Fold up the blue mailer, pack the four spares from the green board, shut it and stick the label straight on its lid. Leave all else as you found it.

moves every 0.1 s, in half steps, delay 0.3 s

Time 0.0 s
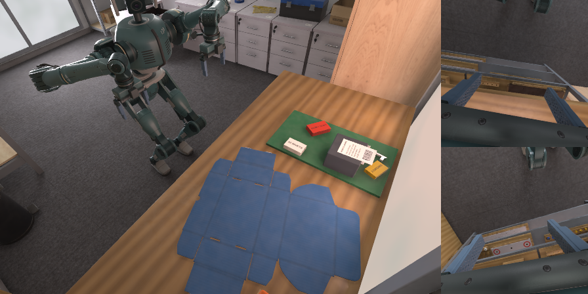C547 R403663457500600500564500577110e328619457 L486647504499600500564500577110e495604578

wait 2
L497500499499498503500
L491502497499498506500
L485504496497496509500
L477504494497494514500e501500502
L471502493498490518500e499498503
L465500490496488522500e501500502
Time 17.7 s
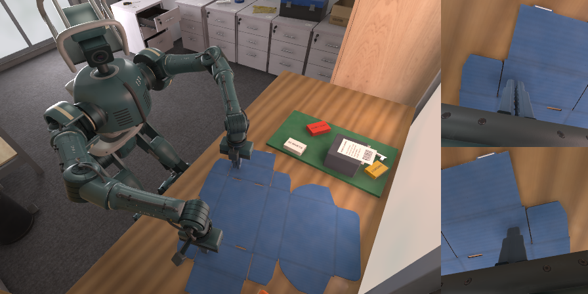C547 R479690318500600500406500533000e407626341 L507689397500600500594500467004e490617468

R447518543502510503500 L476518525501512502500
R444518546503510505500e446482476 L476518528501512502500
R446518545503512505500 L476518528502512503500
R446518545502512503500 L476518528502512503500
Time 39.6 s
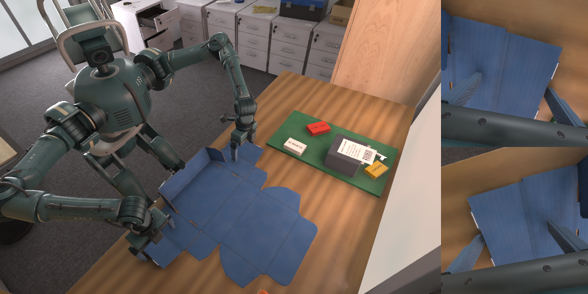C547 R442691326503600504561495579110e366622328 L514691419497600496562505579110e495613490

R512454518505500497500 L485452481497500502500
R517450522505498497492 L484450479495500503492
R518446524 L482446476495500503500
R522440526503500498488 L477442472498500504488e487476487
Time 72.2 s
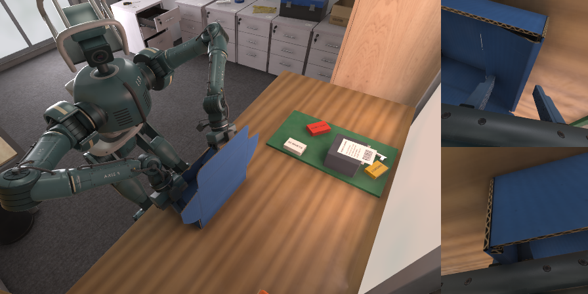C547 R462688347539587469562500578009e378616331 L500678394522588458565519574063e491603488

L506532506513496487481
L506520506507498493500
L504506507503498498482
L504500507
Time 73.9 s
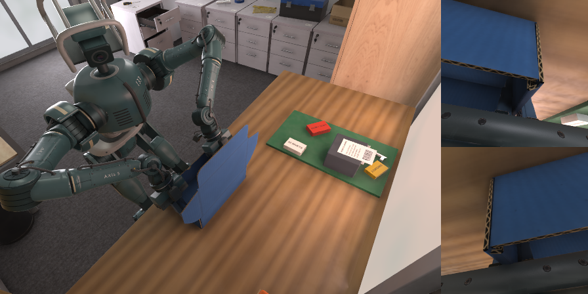C547 R462688348539587469562500579009e378616331 L501685397540586469562499579008e487601479

L501532502
L501536502501504504506e516528502
L500538500501504504500e519534504
L500536500e518532505
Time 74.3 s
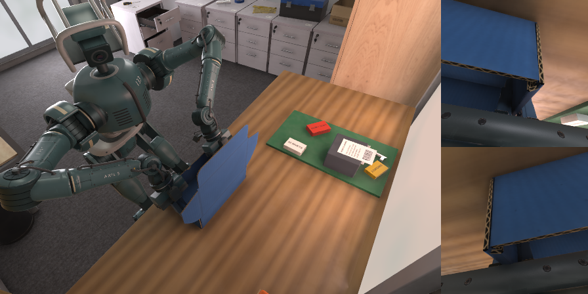C547 R462688348539587469562500579009e378616331 L501686397541586469562499579009e488602479

Le512526504
hold
hold
hold
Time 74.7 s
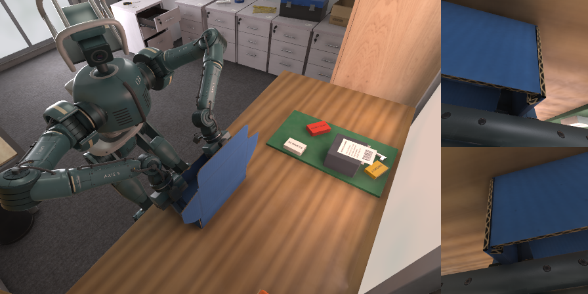C547 R462688348539587469562500579009e378616331 L501687397541586469562499579009e489605479

L500536500
L500540500
L500542500
L500544500
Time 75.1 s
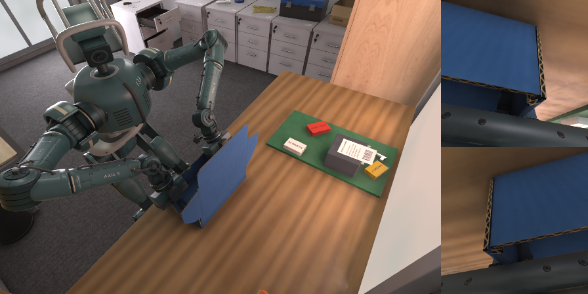C547 R462688348539587469562500579009e378616331 L501687397540586469562499579009e490605479

L500542500499504503506
hold
hold
hold
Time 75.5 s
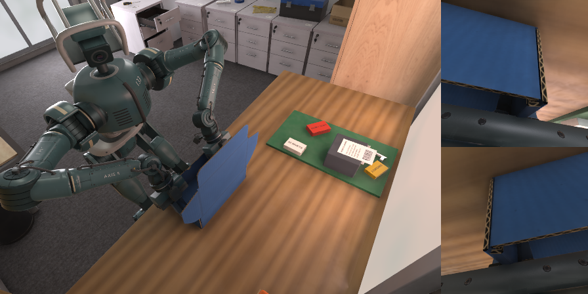C547 R462688348539587469562500578009e378616331 L501688397540586469561500579009e490606479

hold
R501506497499500498519 L502516499498504501520
R501496497 L500492500
R497472499 L499452503
R494446502 L494420506e487456528
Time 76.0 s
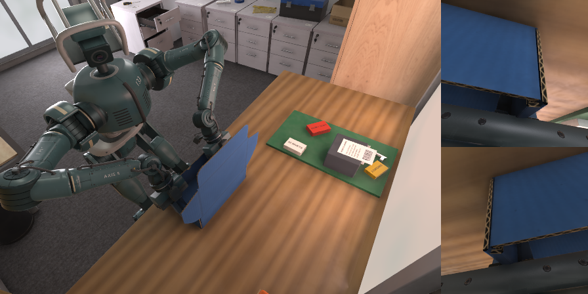C547 R462688348539587469562500578010e378616331 L501689397539587470562500579013e490606479

R490434507 L488408511
R491436508 L491418518499498498500
R492440510500498500500 L497450545499490506500
R491444516496494501500e487472509 L506484575496482512504
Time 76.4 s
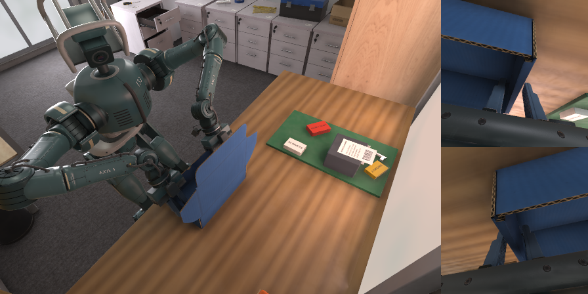C547 R461680348539586469562500578028e376614331 L500677398538587469563500578029e489602483

R490452528489482502500e489472509 L513510599497476517500e509502590
R489462541482472502506e492476510 L515524610498474518504e508510598
R485468550477464501500e497476509 L516528614498472518500e505520605
R485472558475460502500e501474512 L516528614498470518504e503534609
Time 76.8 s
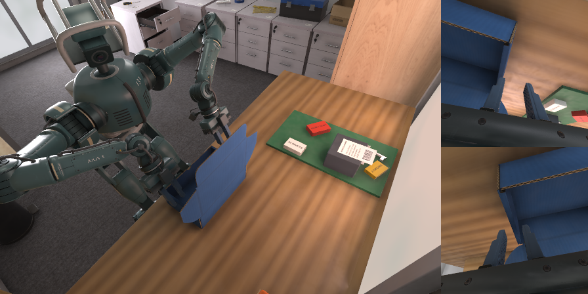C547 R459668351540586468559502581028e372609332 L500668410537588471555505583033e488596495

R487474559473458503500 L516526614498470518500e501554610
R485478558471460503506 L516528614499470517504e493564613
R485478558469462504500 L516528614501470516500e485572611
R485478558467462505500 L516526614501470516504
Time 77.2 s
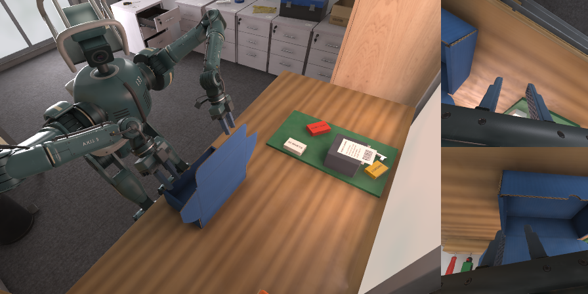C547 R456660362548581467535517592034e371603335 L503674435530592475535513593041e489601518

R487478559467462505500 L518526613500470514500e462574598
R488480554469464504500 L515524605502472513500e457572586
R493488533482478502500 L510516565501482509500
R497496509 L504506521
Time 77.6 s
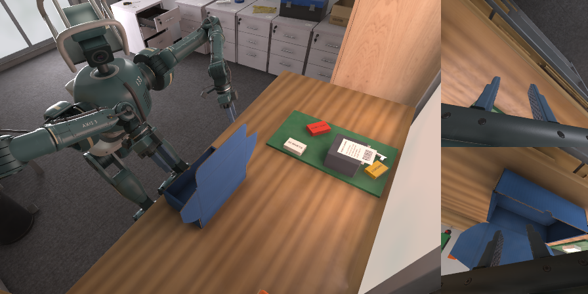C547 R453655375557574464507540591040e374596339 L506679459523595481511517598049e485616542

R499502498500500500500
L500500500
hold
R500500500
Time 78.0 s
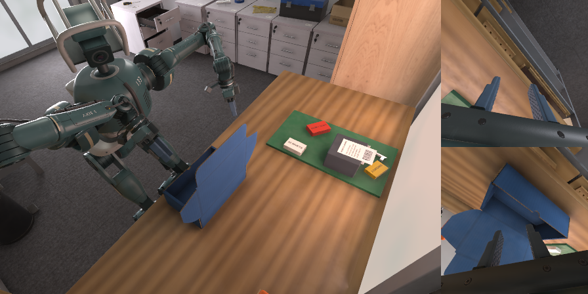C547 R452652381561571463494550586040e376592343 L507682471520596483500517598049e479626554

R500492500e500490500 L502492499e502490496
R500476500e500474500 L502478499e503474498
R500462500e500460500 L500462500e502460499
R500452500e498456501 L500450500e502454499
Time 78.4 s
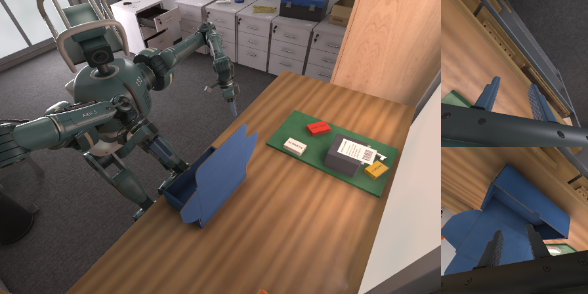C547 R452652381561570463494550586040e376592343 L507682471520597483500517599049e479626554

R500448500e496456501 L500446500e502456499
R500448500e496456501 L500450500e502456499
R500458500e500458500 L498460501e502458499
R500460500e500458500 L500460500e502456499
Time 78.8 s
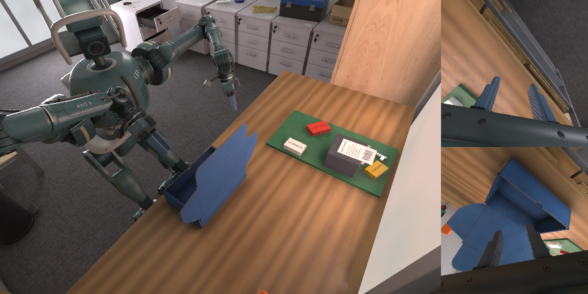C547 R452643381561570463494550586040e376584343 L507673471520597483500517599049e479619554

R500460500e500458500 L500460500e502458499
R500462500e502458499 L500460500e502460499
R500470500e506460498 L500468500e502460499
R500484500e507474500 L500484500e502472499
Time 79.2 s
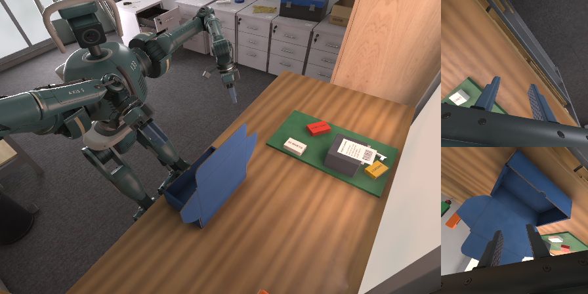C547 R452634381561570463494550586040e375575343 L507663471520597483500517599049e479609554

hold
hold
hold
hold
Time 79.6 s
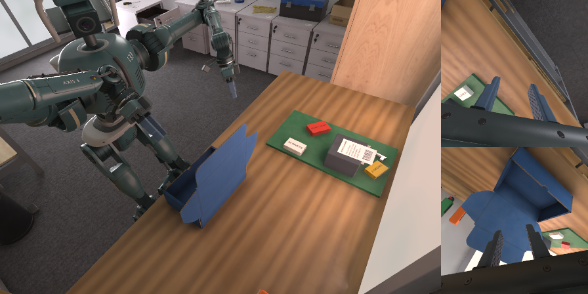C547 R452628381561570463494550586040e376567343 L507658471520597483500517599049e479601553

hold
B499501498
B498503494
B497507489
B496510483
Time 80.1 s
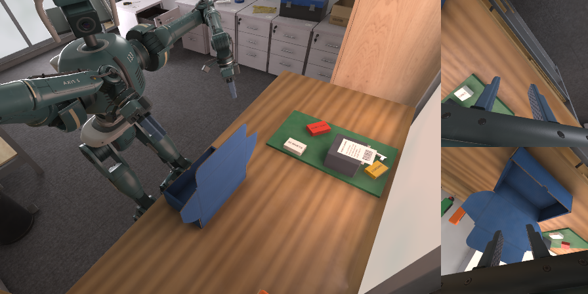C547 R452628381561570463494550586040e376567343 L507658471520597483500517599049e479601553

B494513477
B492516472
B491519467
B490522462
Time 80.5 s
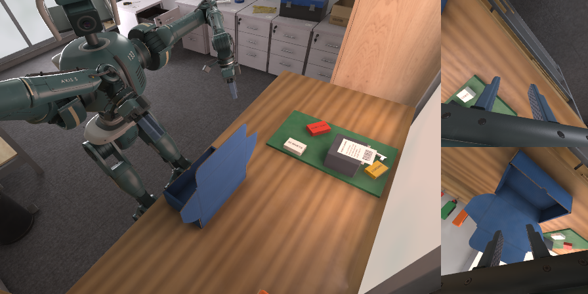C547 R449628382559570461498550587040e373567346 L508658469519597483504517598049e482601553

B489524457
B488526453
B487529449
B486531446
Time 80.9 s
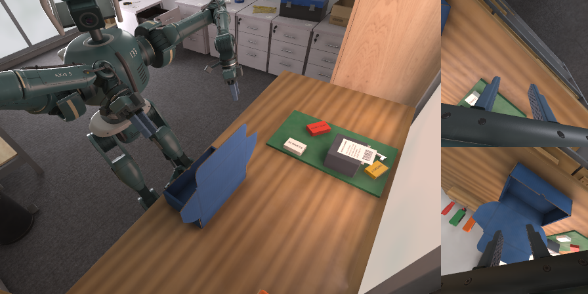C547 R442628385555570455507550586040e363567356 L510658466517597481514517598049e492601552

B485534442
B484536438
B484537436
B483537434
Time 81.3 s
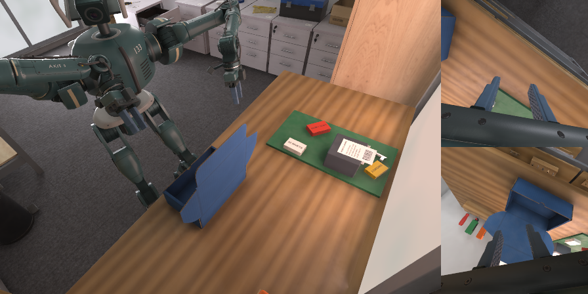C547 R432628390547570447520550584040e350567373 L511658460514597478529517594049e507601547

B483539432
B483540431
B483541430
B482541429
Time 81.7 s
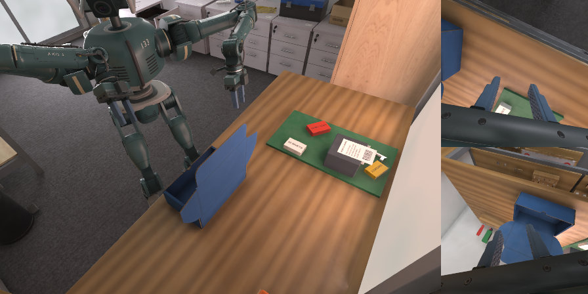C547 R420628399536570439536550579040e337567398 L512658452510597476547517587049e524601539

B482541429
B482541428
B483541429
B483540431
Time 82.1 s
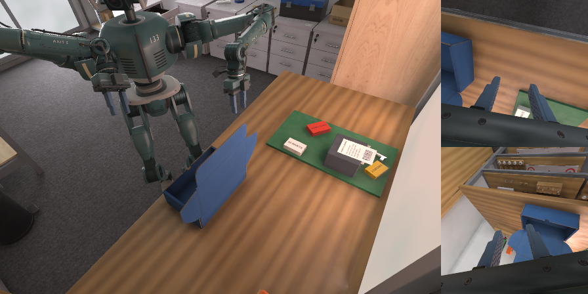C547 R410628411522570432552550569040e329567428 L511658444504597474564517575049e541601526

B483539433
B483537435
B484536437
B485534440
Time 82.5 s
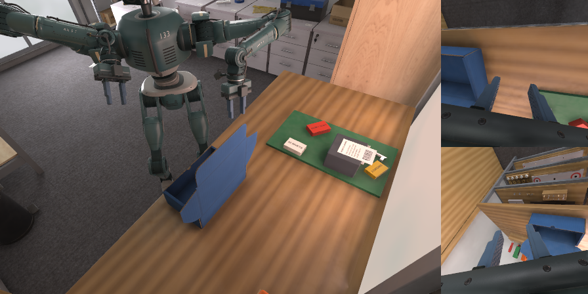C547 R404628423509570430564550558040e327567459 L509658437500597474577517561049e556601510

B486533443
B486531447
B487528451
B488525455
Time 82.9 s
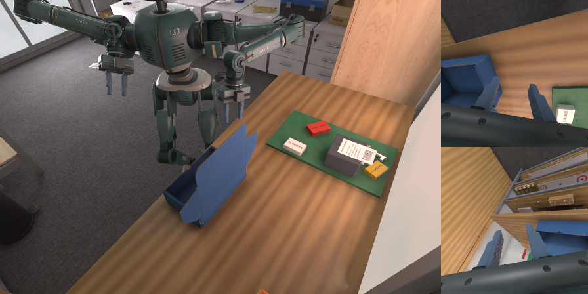C547 R399628439494570429575550543040e331567486 L504658429494597475588517544049e565601493

B490523459
B491521464
B492518469
B493514474
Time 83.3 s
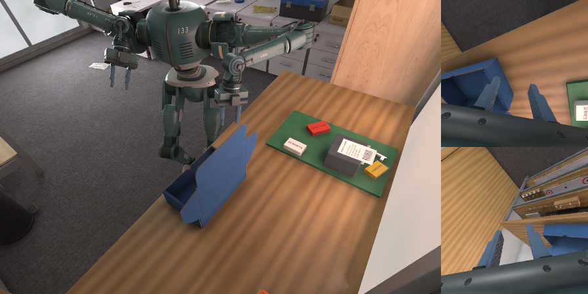C547 R398628449484570431580550532040e338567507 L501658425490597476594517531049e570601479

B494511479
B495508485
B497505491
hold
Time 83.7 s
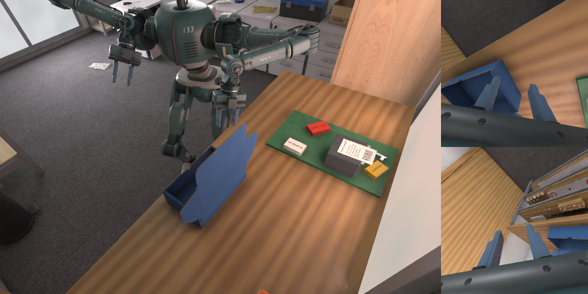C547 R398628456478570433583550525040e344567520 L498658422488597477596517522049e572601469

hold
hold
hold
L544510497506488501505
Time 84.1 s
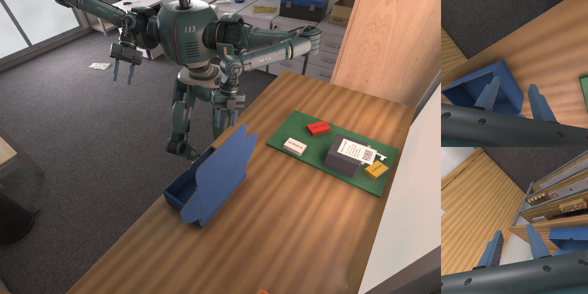C547 R398628458476570433583550523040e346567524 L497658422488597477597517520049e573601466

L588520495512476499508
L609526495514472500500
L609524495513472498504
L607524494513470498500
